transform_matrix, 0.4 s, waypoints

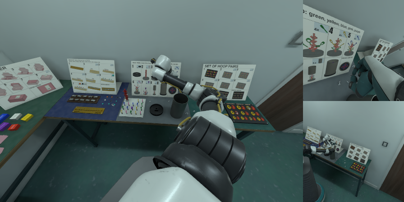R 359 -619 193, 0 1 -100, -10 -99 -1, 0, tips 18 37 106, 19 54 108, 7 44 68, -10 42 60, -22 40 55. Base. Head -48 47. Camera 43 -67 664, 45 -51 -74, -75 -66 0
matrix: 0.995 -0.103 0.004 0.359 -0.103 -0.995 0.007 -0.619 0.004 -0.007 -1.000 0.193; gripper: 0.000; thumb: 0.018 0.037 0.106; index: 0.019 0.054 0.108; middle: 0.007 0.044 0.068; ring: -0.010 0.042 0.060; little: -0.022 0.040 0.055
base: 0.000 0.000 0.000
head: -0.846 0.819

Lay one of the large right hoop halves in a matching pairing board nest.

matrix: 0.994 -0.111 0.001 0.358 -0.111 -0.994 0.000 -0.620 0.001 0.000 -1.000 0.194; thumb: 0.018 0.039 0.105; index: 0.020 0.050 0.106; ring: -0.011 0.041 0.060; little: -0.021 0.040 0.055
base: -0.026 0.014 -0.098
